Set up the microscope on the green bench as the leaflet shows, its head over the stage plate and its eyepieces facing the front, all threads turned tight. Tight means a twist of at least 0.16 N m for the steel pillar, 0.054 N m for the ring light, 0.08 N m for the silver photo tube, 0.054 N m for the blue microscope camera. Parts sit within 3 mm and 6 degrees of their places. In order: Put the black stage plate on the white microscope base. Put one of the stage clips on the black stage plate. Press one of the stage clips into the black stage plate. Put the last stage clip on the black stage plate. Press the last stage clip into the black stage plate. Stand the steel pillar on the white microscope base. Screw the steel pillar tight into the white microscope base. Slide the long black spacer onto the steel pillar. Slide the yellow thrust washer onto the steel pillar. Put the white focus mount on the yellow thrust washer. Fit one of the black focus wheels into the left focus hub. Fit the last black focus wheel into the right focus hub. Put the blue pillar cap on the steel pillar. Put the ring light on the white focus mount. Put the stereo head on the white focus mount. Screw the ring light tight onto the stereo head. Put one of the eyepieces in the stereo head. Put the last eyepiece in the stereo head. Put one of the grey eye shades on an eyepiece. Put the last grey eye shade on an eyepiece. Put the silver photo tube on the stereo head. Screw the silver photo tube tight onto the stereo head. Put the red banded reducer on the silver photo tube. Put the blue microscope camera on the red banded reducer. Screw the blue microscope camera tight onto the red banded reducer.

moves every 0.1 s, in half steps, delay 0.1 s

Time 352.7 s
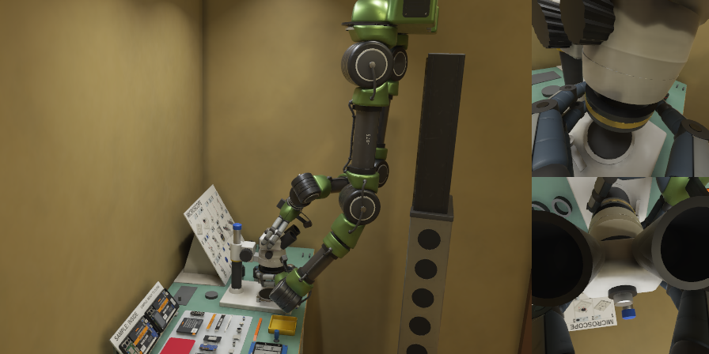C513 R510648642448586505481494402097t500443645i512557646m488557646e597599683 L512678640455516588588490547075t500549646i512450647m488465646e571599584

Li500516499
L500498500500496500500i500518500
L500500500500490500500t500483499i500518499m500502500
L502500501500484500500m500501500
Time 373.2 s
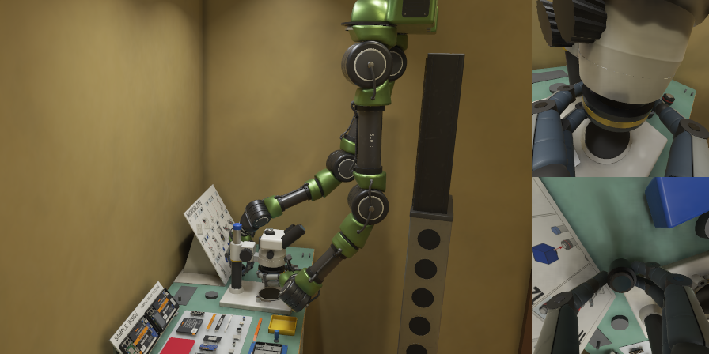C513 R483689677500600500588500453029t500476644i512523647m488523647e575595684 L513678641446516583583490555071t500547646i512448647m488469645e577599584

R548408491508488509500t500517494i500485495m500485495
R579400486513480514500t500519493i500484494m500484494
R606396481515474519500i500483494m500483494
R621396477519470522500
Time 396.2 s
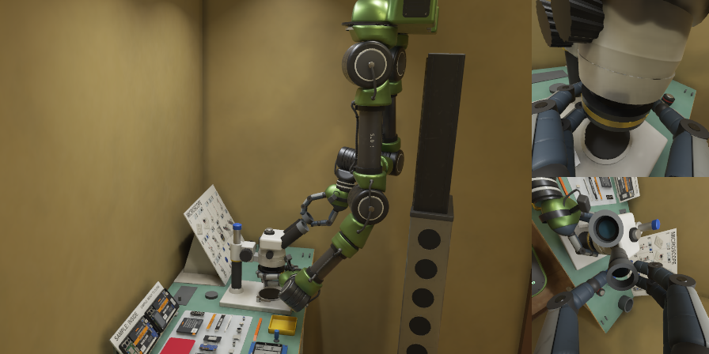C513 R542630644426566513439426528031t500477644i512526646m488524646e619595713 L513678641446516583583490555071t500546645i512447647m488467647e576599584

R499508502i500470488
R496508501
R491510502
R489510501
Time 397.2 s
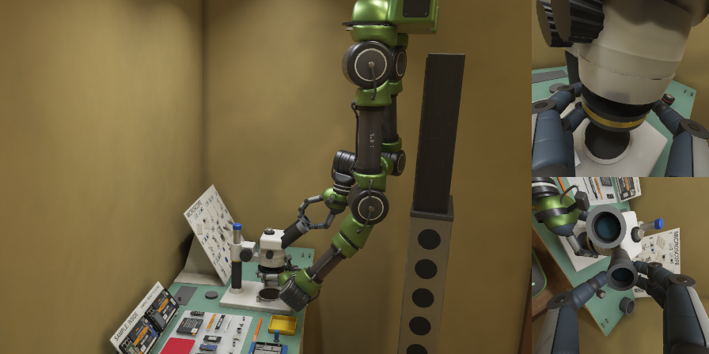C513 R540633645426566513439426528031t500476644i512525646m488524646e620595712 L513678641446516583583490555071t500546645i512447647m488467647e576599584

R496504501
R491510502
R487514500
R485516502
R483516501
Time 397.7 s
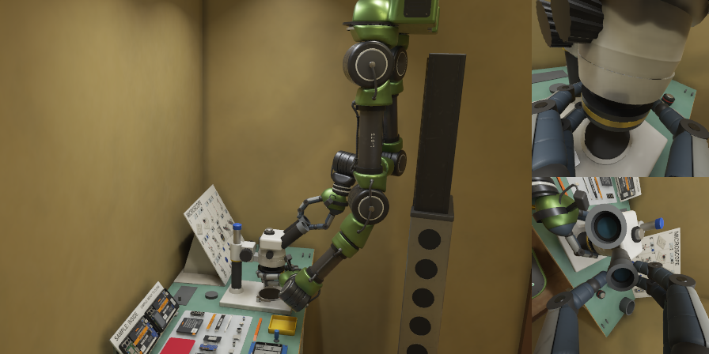C513 R539634645426566513439426528031t500477644i512526646m488524646e620595712 L513678641446516583582490556071t500545645i512447647m488467647e576599584

R482518503t500534482i500471489m500472489 Li500522499m500503499
hold
R483516501
Li500524499
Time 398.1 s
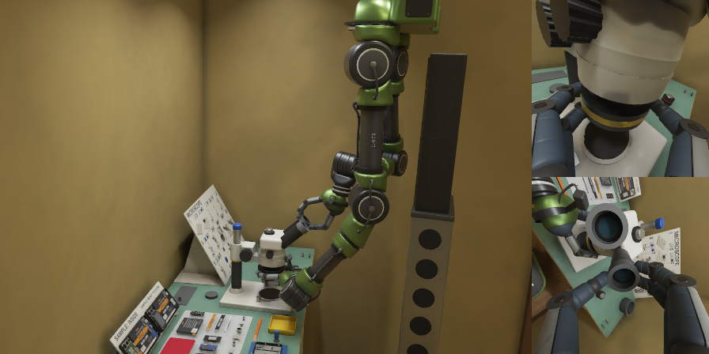C513 R539634645426566513439426528031t500479643i512527646m488526646e620595712 L513678641446516583582490556071t500545645i512446647m488467646e576599584

R481514501
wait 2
R489508501t500525489i500477493m500477493
R494502498t500509497i500492498m500492498
R499498498t500499500i500501500m500501500
R501496498t500498500i500502500m500502500
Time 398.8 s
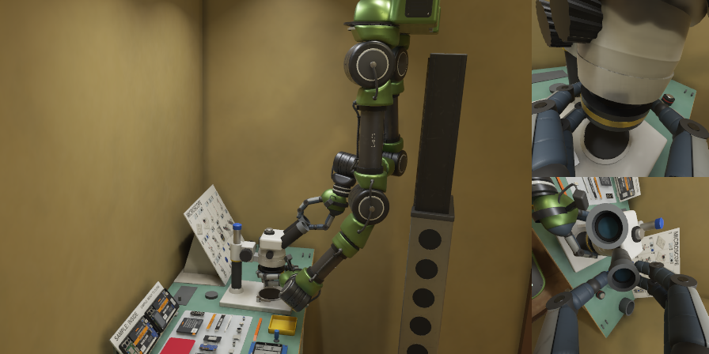C513 R539634645426566513439426528033t500477643i512528646m488527646e620595712 L513678641446516583582490556071t500545645i512447647m488468646e576599584

R502496499t500498500i500503500m500503500 Li500525499
R504494499t500498500i500504500m500504500
R518484497t500493501i500505500m500505500
R532472499498502499500t500491502i500503501m500504501
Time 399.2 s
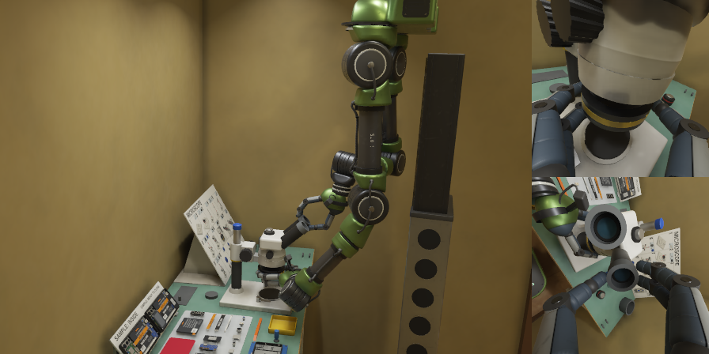C513 R539633645426566513439426528040t500474643i512531646m488530646e620595712 L513678641446516583582490556071t500546645i512447647m488468646e576599584

R544468513492516500500t500492502
R547474532483536501500t500496501
R535494552473554500500
R518516566466568501500
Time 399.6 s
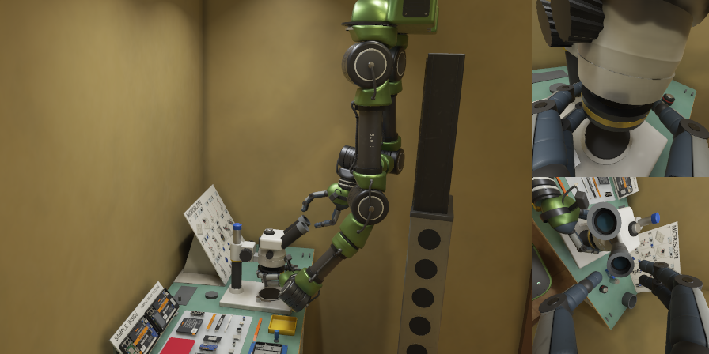C513 R547629649429567519445429544051t500465645i512533647m488533647e622593718 L513678641446516583582490556071t500545645i512447647m488468646e576599584

R500538573463574498500
R486550575463576498500
R475560572463576498500
R469564570463576498500
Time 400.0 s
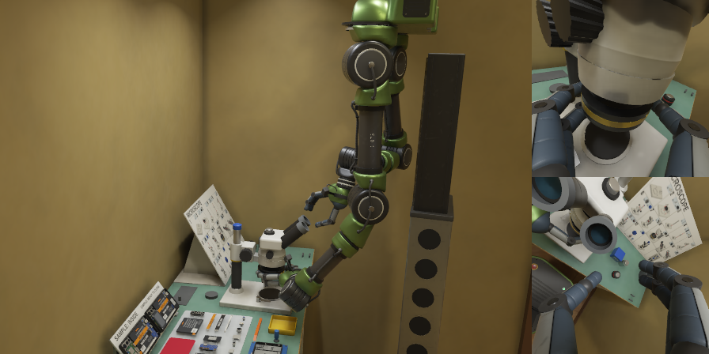C513 R546635661439573531466441573051t500465645i512533647m488533647e632590719 L513678641446516583582490556071t500545645i512447647m488468646e576599584

R462564566461574497500
R456562564462574495500
R451560561462576495500
R448558558464576496500
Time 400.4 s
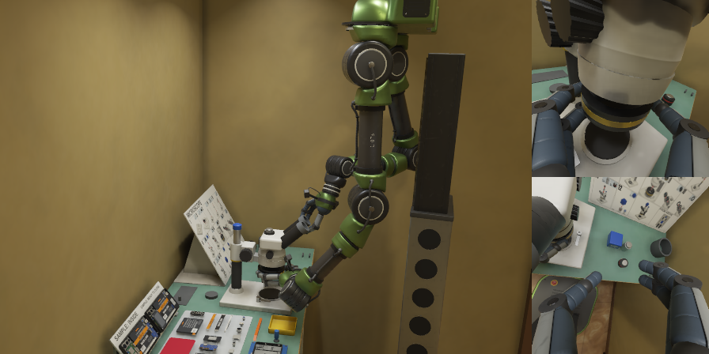C513 R539647673460584537508463592051t500465645i512533647m488533647e639590707 L513678641446516583582490556071t500545645i512447647m488468646e576599584

R448558556464576496500
R446556555464574496500
R446556555464576496500
R446554557464576496500
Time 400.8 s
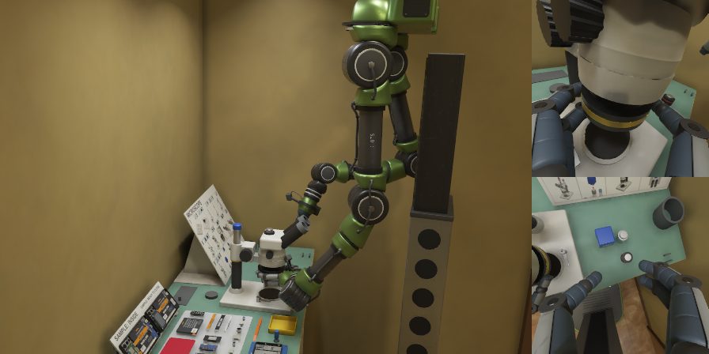C513 R531656682476591533543479588051t500465645i512533647m488533647e635594695 L513678641446516583582490556071t500545645i512447647m488468646e576599584

R446556557464576496500
R446558555464576496500
R446560555466576496500
R448562556466576494500
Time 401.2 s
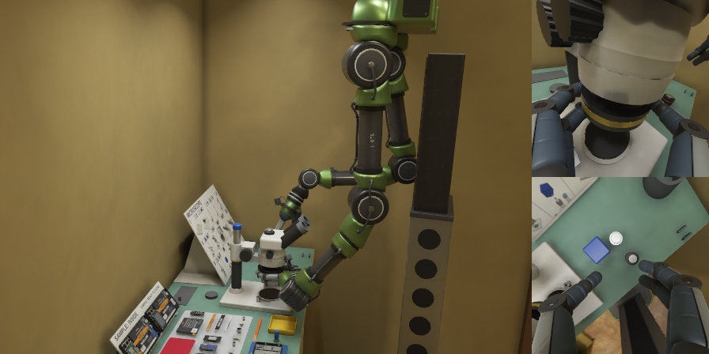C513 R521668692493598517581495559051t500465645i512533647m488533647e624597688 L513678641446516583582490556071t500545645i512447647m488468646e576599584

R451566553468570495500
R457568548472564496500
R470566531480544498500
R485556516490524499500
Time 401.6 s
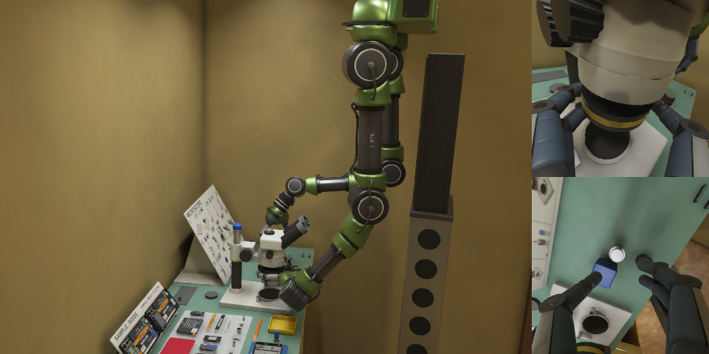C513 R514678699500600502596500528051t500465645i512533647m488533647e612599688 L513678641446516583582490556071t500545645i512447647m488468646e577599584

R496536505
R502516501500502500500
R502504501
hold
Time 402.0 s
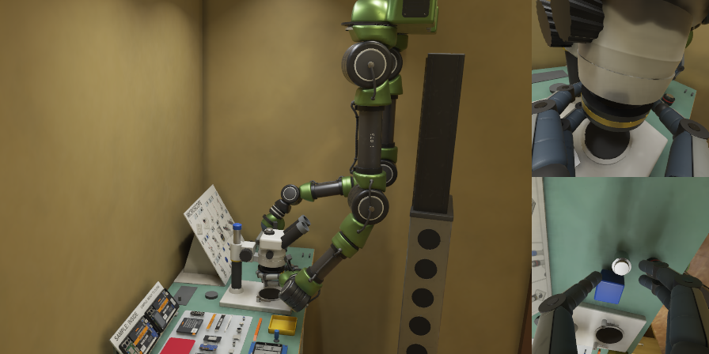C513 R512684701500600499598500521051t500465645i512533647m488533647e609599688 L513678641446516583582490556071t500545645i512447647m488468646e577599584

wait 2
Rt500501500i500499500m500499500
Rt500510498i500492498m500492498
Rt500503500i500496500m500497500
Rt500509499i500492499m500492499
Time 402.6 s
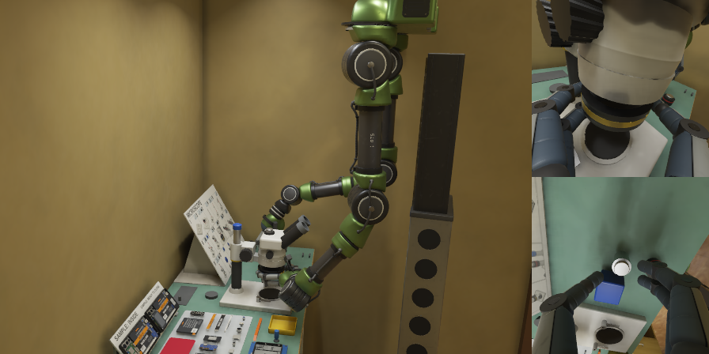C513 R512684701500600499598500521041t500471645i512529646m488529646e609599688 L513678641446516583582490556071t500545645i512447647m488468646e576599584

Rt500521494i500483496m500483496
Rt500499501i500501501m500501501
R502508499i500506501
R504528499
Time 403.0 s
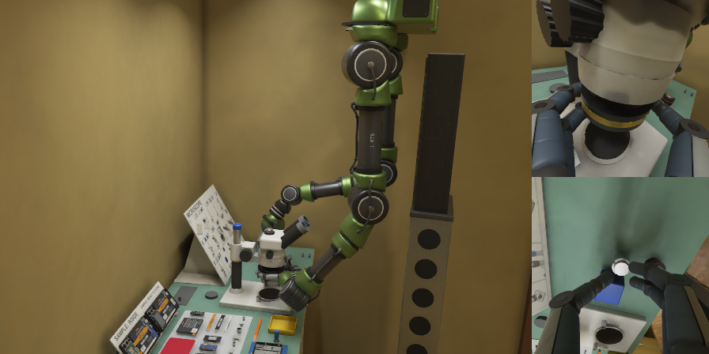C513 R512685701500600499598500521032t500475644i512525646m488525646e609599688 L513678641446516583582490556071t500545645i512447647m488468646e576599584

R504544499
R502550499
R502540501
R500524500
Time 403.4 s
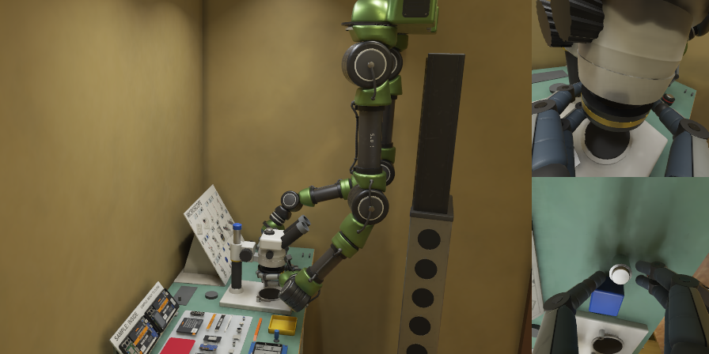C513 R513693700500600499598500521041t500470646i512529646m488529647e606599689 L513678641446516583582490556071t500545645i512447647m488468646e576599584

hold
hold
hold
Rt500504500i500496500m500495500
Rt500505500m500494500
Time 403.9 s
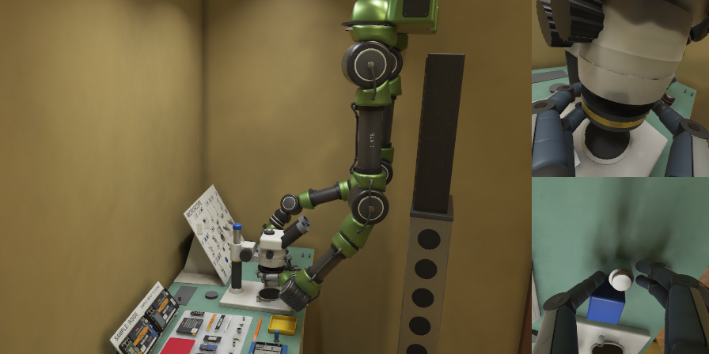C513 R512694701500600499598500521038t500472646i512528646m488527647e605599689 L513678641446516583582490556071t500545645i512447647m488468646e576599584

Rt500505500i500496500
Rt500505500i500496500m500494500
Rt500505500i500496500m500494500
Rt500505500i500496500m500494500
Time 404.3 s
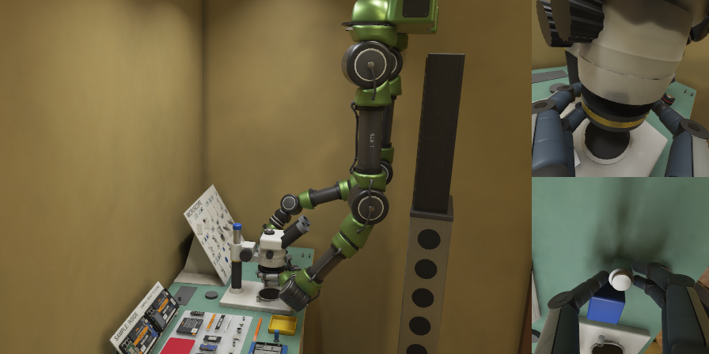C513 R512694701500600499598500521028t500477646i512523646m488521647e605599689 L513678641446516583582490556071t500545645i512447647m488468646e576599584

Rt500501500i500496501m500499500
Ri500496500
Rt500506498i500497499m500495498
Rt500516494i500491496m500487495
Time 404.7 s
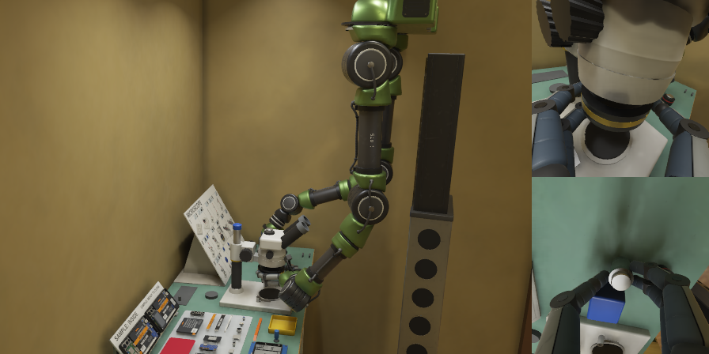C513 R513694701500600499598500521025t500478646i512521647m488520647e605599689 L513678641446516583582490556071t500545645i512447647m488468646e576599584

Rt500521491i500487495m500483494
Rt500519492
Rt500518493
Ri500486495
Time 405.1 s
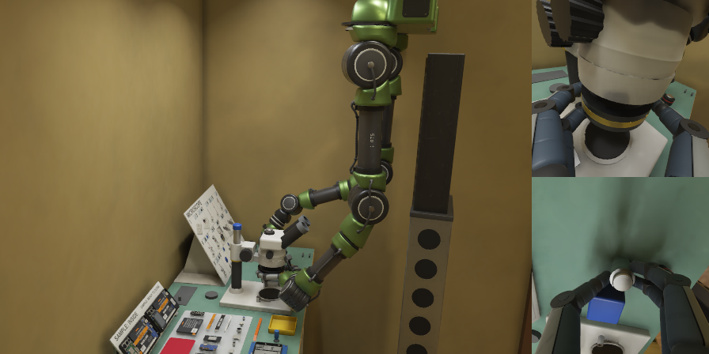C513 R513694701500600499598500521023t500481644i512521646m488520647e605599689 L513678641446516583582490556071t500545645i512447647m488468646e576599584

R502494499
R502476499
R502454499
R502432499
R501416496501494502500
